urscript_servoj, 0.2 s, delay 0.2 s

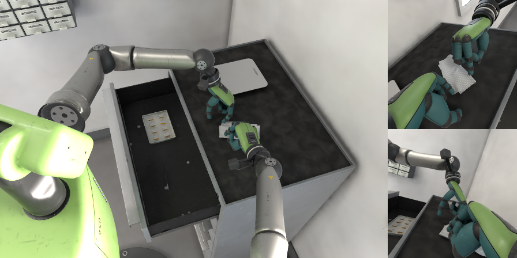R joints 78 4 -101 64 -9 30 107, 522 242 195, -26 61 -75, 25 79 56, 0, tips 21 44 80, 18 48 125, 6 43 74, -10 40 66, -22 38 60. L joints 55 67 -54 97 92 -68 1, 517 327 181, -28 -14 -95, -86 47 19, 23, tips 15 -20 124, 16 -73 126, 7 -44 74, -10 -41 66, -21 -39 59. Camera 230 -289 1049, 18 56 -81, 95 -30 0
servoj([1.3646, 0.0717, -1.7570, 1.1175, -0.1654, 0.5297, 1.8667]) # right
rq_move(255) # right
set_thumb([0.021, 0.044, 0.080]) # right
set_index([0.018, 0.048, 0.125]) # right
set_middle([0.006, 0.043, 0.074]) # right
set_ring([-0.010, 0.040, 0.066]) # right
set_little([-0.022, 0.038, 0.060]) # right
servoj([0.9528, 1.1633, -0.9448, 1.6872, 1.5981, -1.1918, 0.0101]) # left
rq_move(193) # left
set_thumb([0.015, -0.020, 0.124]) # left
set_index([0.016, -0.073, 0.126]) # left
set_middle([0.007, -0.044, 0.074]) # left
set_ring([-0.010, -0.041, 0.066]) # left
set_little([-0.021, -0.039, 0.059]) # left

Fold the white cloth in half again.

servoj([1.3173, 0.0625, -1.7538, 1.1034, -0.1730, 0.5225, 1.8289]) # right
set_thumb([0.022, 0.045, 0.081]) # right
set_index([0.017, 0.048, 0.125]) # right
servoj([0.9487, 1.1656, -0.9472, 1.6953, 1.5954, -1.1902, 0.0155]) # left
set_index([0.015, -0.073, 0.125]) # left
set_ring([-0.010, -0.041, 0.065]) # left
